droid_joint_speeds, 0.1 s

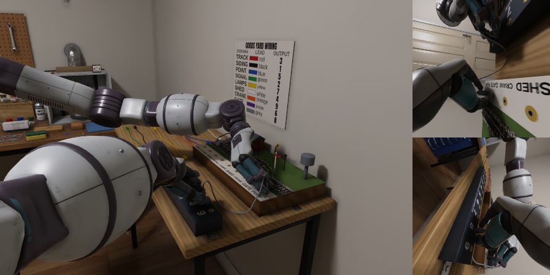R joints 88 75 -82 123 43 -19 -23, 682 -254 63, 72 -5 -69, 16 98 9, 13, tips 22 35 153, 23 82 155, 9 54 92. L joints 92 -1 -60 48 110 -63 -124, 853 -298 72, 38 -62 -68, 74 65 -18, 13, tips 21 -34 153, 23 -82 155, 9 -54 93. Torso joints 430. Base. Camera 417 -832 445, 41 85 -33, 90 -43 1

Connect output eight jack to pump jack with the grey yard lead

[-0.06, 0.05, 0.06, 0.11, -0.11, -0.06, 0.10, 0.88, 0.000, -0.031, 0.000, 0.005, 0.019, 0.007, 0.000, 0.000, 0.000, -0.12, 0.35, -0.01, 0.62, -0.07, 0.05, 0.29, 0.89, -0.019, 0.000, -0.001, 0.000, 0.012, 0.003, 0.000, 0.000, 0.000, 0.000, 0.000, 0.000, 0.00]
